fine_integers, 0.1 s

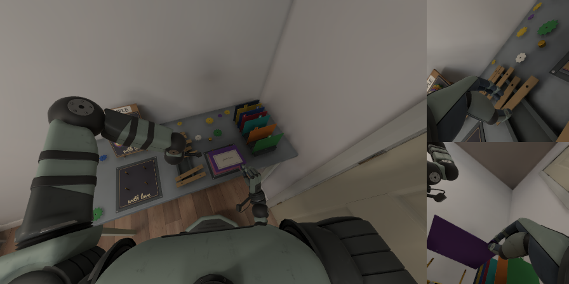R 360 -158 92, 92 40 -2, 12 -24 96, 0, tips 13 34 104, 15 44 105, 5 37 53, -8 36 46. L 470 113 55, 1 1 -100, -97 -23 -1, 29, tips 12 -19 105, 19 -60 106, 6 -60 106, -9 -34 55. Base. Head -6 57. Camera 123 -8 684, 53 -5 -84, -10 -99 0
36011,-15817,9157,12476,14254,16754,0,1300,3428,10388,1455,4384,10511,540,3735,5310,-831,3626,4637,46963,11307,5547,-24552,19459,-29,2875,1222,-1871,10477,1942,-5980,10563,582,-6033,10597,-876,-3421,5484,0,0,0,-1006,10016

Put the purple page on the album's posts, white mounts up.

36710,-15738,9064,12290,14185,16628,0,1443,4357,10066,1570,3372,10077,540,3741,5308,-829,3630,4630,46947,11272,5146,-24548,19457,-25,2871,1236,-1849,10479,1939,-6025,10560,580,-6040,10594,-876,-3423,5451,2,-2,0,-1009,10014
